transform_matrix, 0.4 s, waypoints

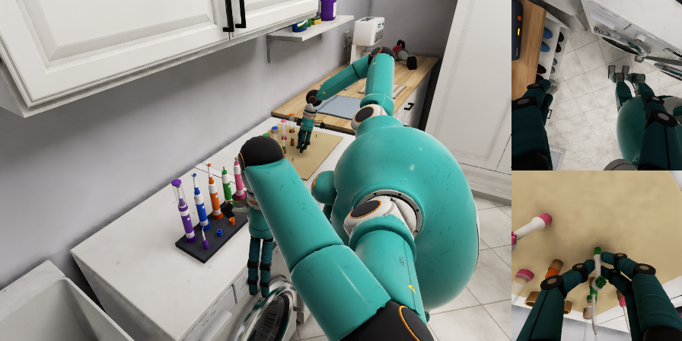R 318 -554 46, 24 8 -97, -38 93 -1, 3, tips 0 -10 145, 12 14 147, -12 7 147. L 246 312 277, 0 1 -100, 0 -100 -1, 126, tips 0 75 145, 12 -74 147, -12 -74 147. Base. Camera 120 717 772, 27 -79 -55, -96 -27 -7
right matrix: -0.895 -0.377 0.239 0.318 -0.368 0.926 0.083 -0.554 -0.253 -0.014 -0.967 0.046; gripper: 0.003; thumb: 0.000 -0.010 0.145; index: 0.012 0.014 0.147; middle: -0.012 0.007 0.147
left matrix: 1.000 0.002 0.000 0.246 0.002 -1.000 0.009 0.312 0.000 -0.009 -1.000 0.277; gripper: 0.126; thumb: 0.000 0.075 0.145; index: 0.012 -0.074 0.147; middle: -0.012 -0.074 0.147
base: 0.000 0.000 0.000

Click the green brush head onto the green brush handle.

right matrix: -0.895 -0.377 0.239 0.318 -0.368 0.926 0.083 -0.554 -0.253 -0.013 -0.967 0.047; gripper: 0.000; thumb: 0.000 0.003 0.139; index: 0.012 0.002 0.143; middle: -0.012 -0.001 0.142
